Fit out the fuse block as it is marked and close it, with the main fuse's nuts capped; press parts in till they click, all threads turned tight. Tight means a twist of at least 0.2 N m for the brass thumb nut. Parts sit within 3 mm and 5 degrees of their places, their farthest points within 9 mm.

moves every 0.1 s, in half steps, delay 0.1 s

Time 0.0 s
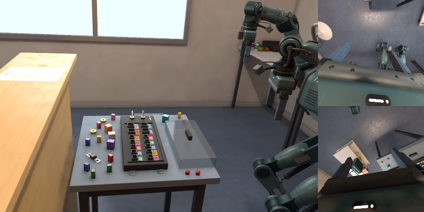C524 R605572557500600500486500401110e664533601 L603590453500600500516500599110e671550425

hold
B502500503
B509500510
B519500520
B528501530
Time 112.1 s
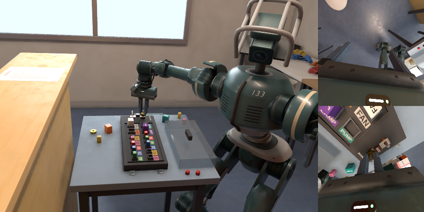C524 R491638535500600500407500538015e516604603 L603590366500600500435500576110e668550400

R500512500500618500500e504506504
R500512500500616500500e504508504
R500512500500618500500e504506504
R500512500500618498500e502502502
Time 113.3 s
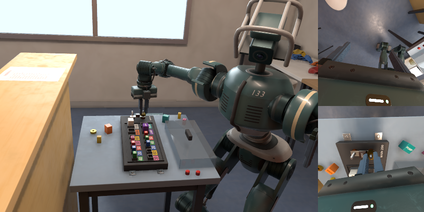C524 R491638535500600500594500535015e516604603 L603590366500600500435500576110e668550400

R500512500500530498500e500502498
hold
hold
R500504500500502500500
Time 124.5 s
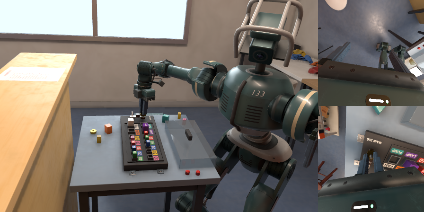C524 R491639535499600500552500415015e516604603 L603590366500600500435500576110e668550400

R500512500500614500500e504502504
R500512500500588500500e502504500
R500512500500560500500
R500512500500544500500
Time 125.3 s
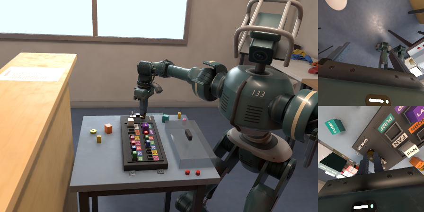C524 R491639535499600500452499412015e516604603 L603590366500600500435500576110e668550400

R500512500500600500500e502504500
R500512500500614500500e502508500
R500512500498614500500
R500512500500588500500
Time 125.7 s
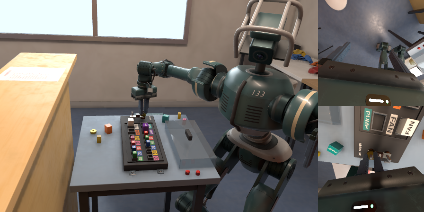C524 R491639535499600500410499457015e516604603 L603590366500600500435500576110e668550400

R500512500500560500500
R500512500500544500500
R500512500498540500500
R500512500500540500500
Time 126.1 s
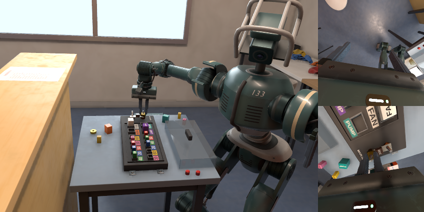C524 R491639535499600500400499501015e516604603 L603590366500600500435500576110e668550400

R500512500500546500500
R500512500500572500500e502506500
R500512500500600500500e500508498
R500512500500614500500
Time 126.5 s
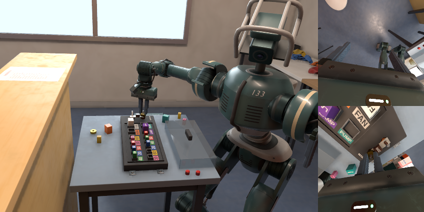C524 R491639535499600500408500540015e516604603 L603590366500600500435500576110e668550400

R500512500500614500500
R500512500500588500500
R500512500500560500500
R500512500500544500500
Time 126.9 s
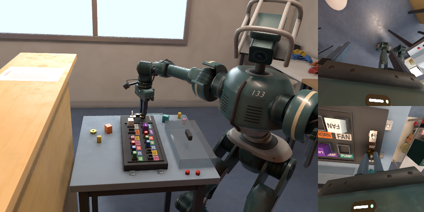C524 R491639535499600500458500591015e516604603 L603590366500600500435500576110e668550400

R500512500500540498500
R500512500500540498500e500508498
R500512500500546500500
R500512500500572500500
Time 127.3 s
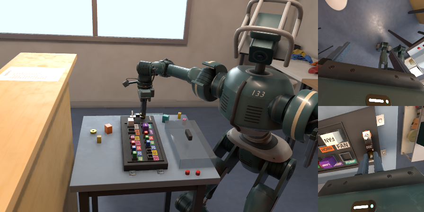C524 R491639535500600500483500599015e516604603 L603590366500600500435500576110e668550400

R500514500500598500500
R500514500500614498500
R500514500498612498500e506506504
R500512500498588500500e506510504
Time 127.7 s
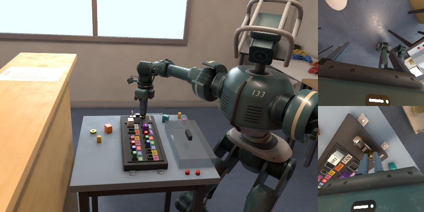C524 R491639535499600500537500593015e516603603 L603590366500600500435500576110e668550400

R500512500500560500500e504506504
R500514500500546498500e504504504
R498502500500494500500 L498500500
hold
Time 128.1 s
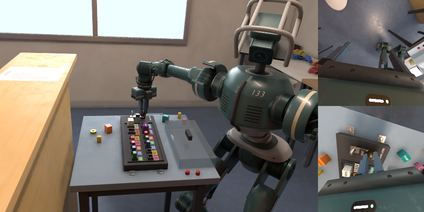C524 R491639535499600500583501556015e516604603 L603590366500600500435500576110e668550400

hold
hold
hold
R502498500
R502496500500496500518
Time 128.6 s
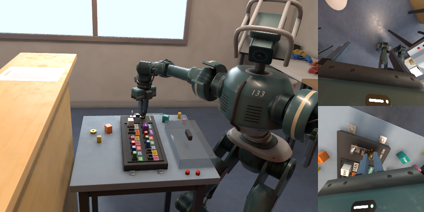C524 R490639535499600500577501564015e516604603 L603590366500600500435500576110e668550400

R500496500500464500500
R498498500500426500500
R500500500500408500500
R500500500500404500500e500506500
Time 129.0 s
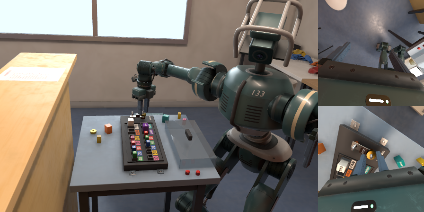C524 R490638535499600499558501582033e516603603 L603590366500600500435500576110e668550400

R500500500500404500500
R500500500500404500500
R500500500500404502500
R500502500500410502500
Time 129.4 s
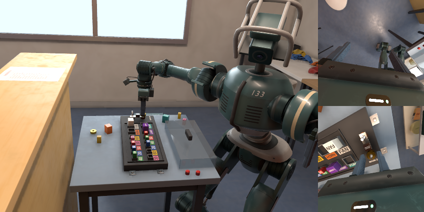C524 R490638535500600499492501600033e516604603 L603590366500600500435500576110e668550400

R500510500500442500500e502508500
R500516500
R500514500
hold
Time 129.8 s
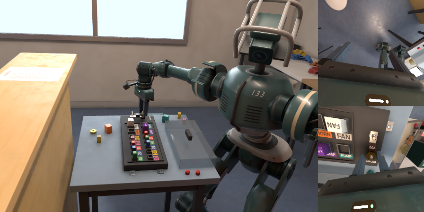C524 R490640535499600499451501587033e516604604 L603590366500600500435500576110e668550400

hold
hold
R500502500500500500467
hold
hold
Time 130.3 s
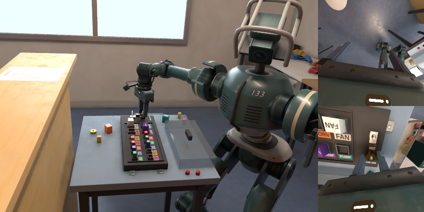C524 R490641535499600499451501587032e517605604 L603590366500600500435500576110e668550400

hold
hold
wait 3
R500500500500510500500
R500500500500520500500
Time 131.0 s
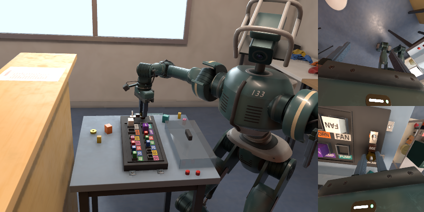C524 R490641535499600499451501587025e517605604 L603590366500600500435500576110e668550400

R500500500500516500500
hold
hold
R500500500500514500500
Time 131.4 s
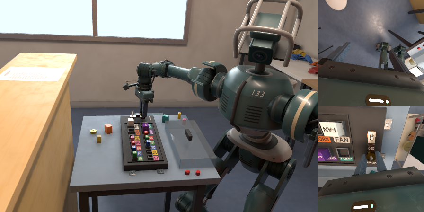C524 R490641535499600499460501592025e517604604 L603590366500600500435500576110e668550400

R500500500500528500500
R500500500500532500500
R500500500500530500500
R500500500500522500500
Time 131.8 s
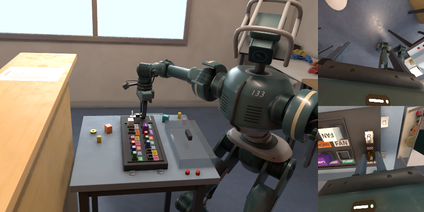C524 R491641535499600499473500596024e517604604 L603590366500600500435500576110e668550400

hold
hold
R498500500500504500510
R500500500500504500509
hold
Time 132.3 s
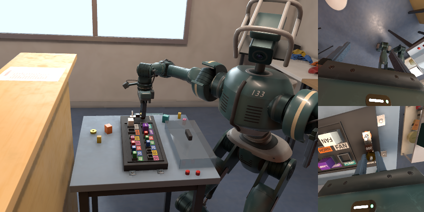C524 R491641535499600499482500598024e517604604 L603590366500600500435500576110e668550400

hold
hold
hold
R500498500
R500486500
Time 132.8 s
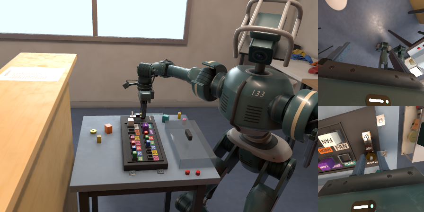C524 R490641535499600499483500599033e517604604 L603590366500600500435500576110e668550400

R498470500500498500500
R494452498500492500500
R486444492500486500507
R467452481500476500500
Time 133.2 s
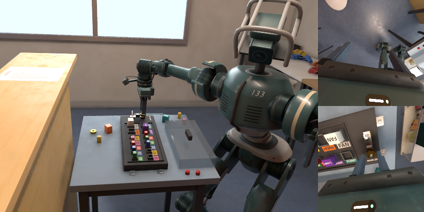C524 R490635535499600499481501598033e515602603 L603590366500600500435500576110e668550400

R445468470500466500500
R433484464500462500500
R433492462500462500500
R431496460500460500500
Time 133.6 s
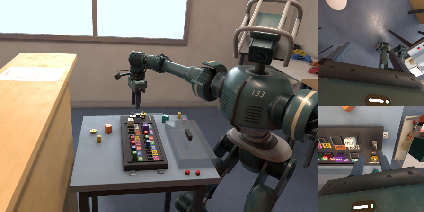C524 R480628529499600499460501592040e508594597 L603590366500600500435500576110e668550400

R429500460500460500500e465454453
R431502462500462502500
R431502462500462502500
R431506462500462502500
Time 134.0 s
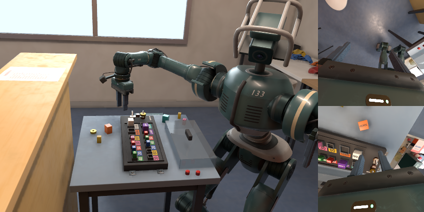C524 R466627521500600499436501577040e500585587 L603590366500600500435500576110e668550400

R429508462500462502500
R431512462500462502500
R433518462500462500500
R437528464500462500500
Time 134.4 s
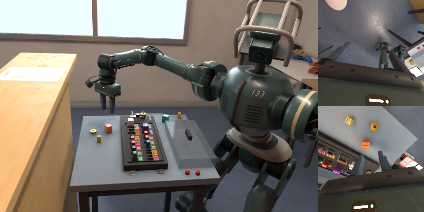C524 R453628514500600499419500559040e494580575 L603590366500600500435500576110e668550400

R441538468500462502500
R457544477500462502500
R474544487500462500500
R490534496498472500500
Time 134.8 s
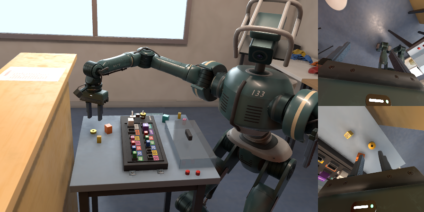C524 R439636506500600500405500531040e489580563 L603590366500600500435500576110e668550400

R496522498498482502500
R500510500500492502500
hold
hold
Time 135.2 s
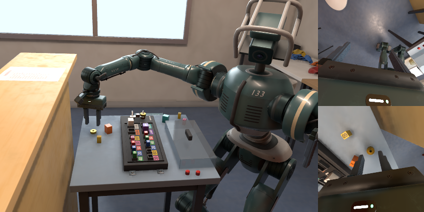C524 R438641505499600499401500517040e488582562 L603590366500600500435500576110e668550400

R500500500
R500502500
R500512498
R500524498e498498494
R500530498e498504496
